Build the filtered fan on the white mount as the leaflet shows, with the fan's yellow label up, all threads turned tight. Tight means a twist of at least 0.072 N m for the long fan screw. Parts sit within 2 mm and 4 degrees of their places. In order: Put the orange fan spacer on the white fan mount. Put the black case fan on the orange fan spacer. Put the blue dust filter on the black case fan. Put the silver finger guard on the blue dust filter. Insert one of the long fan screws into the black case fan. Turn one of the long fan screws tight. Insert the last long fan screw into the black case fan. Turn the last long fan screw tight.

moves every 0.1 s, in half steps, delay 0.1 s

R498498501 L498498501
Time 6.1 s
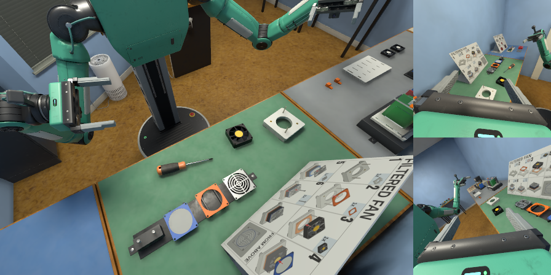C556 R439584338595515528522534409110e361655366 L596575410457517411415524546110e569632497

B500504500
B500515500
B501530500
B501544500
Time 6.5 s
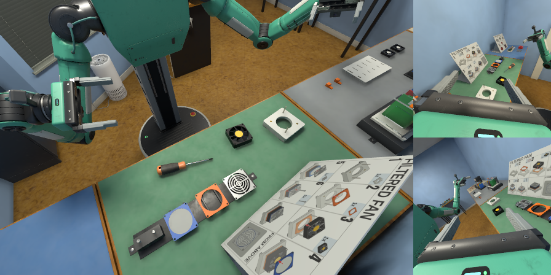C556 R441584339595514528522535409110e363655367 L598574411457518411415524546110e571632498

B502554500
B502560500
B502563500
B501561500
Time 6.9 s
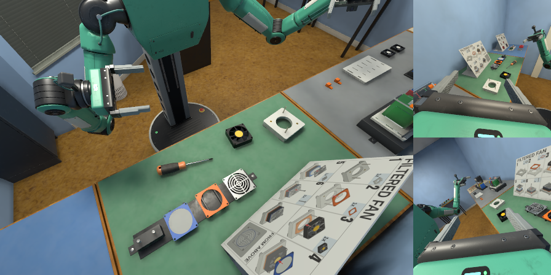C556 R462584352595515528522535409110e381655378 L619575423457517411415524546110e589632509

B501554500
B501544500
B501530500
B500515500
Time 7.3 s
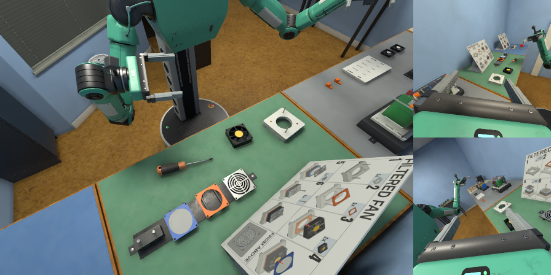C556 R481584363595515528521534409110e401655390 L638575435457517411414524546110e609632520

hold
hold
hold
hold
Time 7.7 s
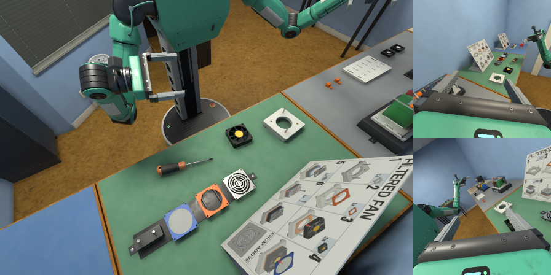C556 R481584363595514528522535409110e404655392 L638574435457518411415524546110e612632522

hold
hold
hold
hold
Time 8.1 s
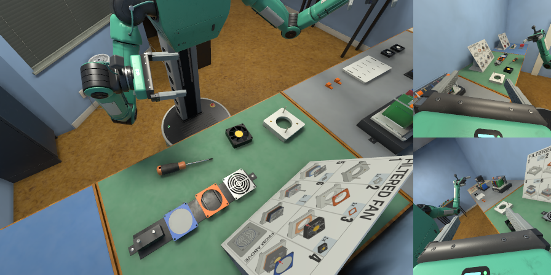C556 R482584364595515528522534409110e404655392 L639575435457517411415524546110e612632522

R500498500
R504498499501500502500
R513498497
R524498496503500505500
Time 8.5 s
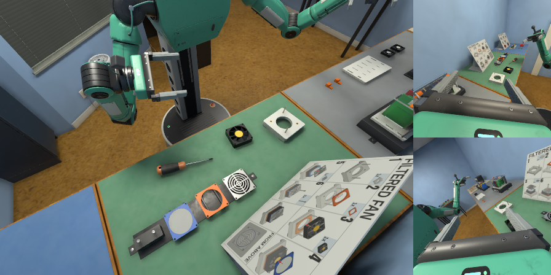C556 R483584363595515528521535409110e404655391 L639575435457517411415524546110e612632522

R534498494506500508500
R544498491507500512500e503476464
R551500488507502514500e503470457
R557502488506502516500e506466452
